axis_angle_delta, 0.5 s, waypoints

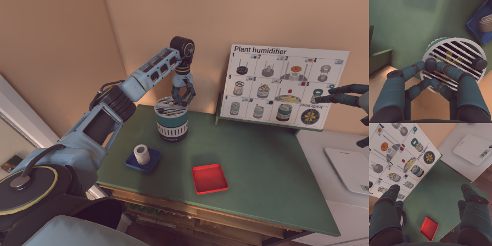R 556 -149 1185, 63 11 -77, -36 -84 -41, 112, tips 19 -66 131, 19 66 131, -19 66 131, -19 -66 131. L 589 344 1030, 0 -1 -100, -76 65 0, 19, tips 18 18 130, 19 -17 132, -19 -7 127, -19 6 127. Base. Head 32 44. Camera 124 44 1416, 61 38 -69, 53 -85 0

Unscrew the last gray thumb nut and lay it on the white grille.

right position: 0.0 0.0 0.0; rotation: 0.97 -0.23 -0.11 0.1; thumb: 0.0 0.0 0.0; index: 0.0 0.0 0.0; middle: 0.0 0.0 0.0; ring: 0.0 0.0 0.0
left position: -3.0 -0.5 0.7; rotation: 0.00 0.00 -1.00 45.5; gripper: 0.4; thumb: 0.0 -1.0 -0.3; index: 0.0 1.7 -0.7; middle: 0.0 0.4 -0.2; ring: 0.0 -0.5 -0.2
base: 0.0 0.0 0.0
head: -0.1 0.0
